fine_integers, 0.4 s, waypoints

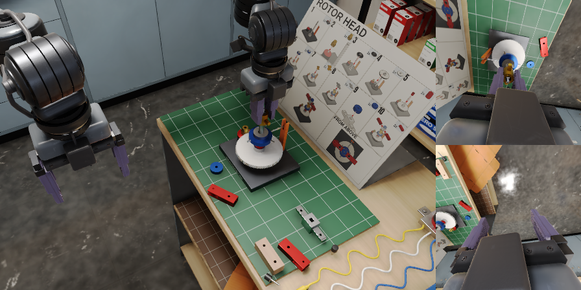R 313 -168 1127, 0 0 -100, 0 -100 0, 94. L 234 210 1020, 0 0 -100, 0 -100 0, 23. Base. Camera 728 -167 1619, -58 31 -75, 48 88 0
31305,-16813,112699,31413,-1,1,9400,23381,20985,102002,-31392,-41,-68,2283,0,0,0

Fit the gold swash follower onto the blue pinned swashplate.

31307,-16811,112702,31416,-2,0,9400,23354,21003,99008,-31394,-44,-84,2,1,18,1
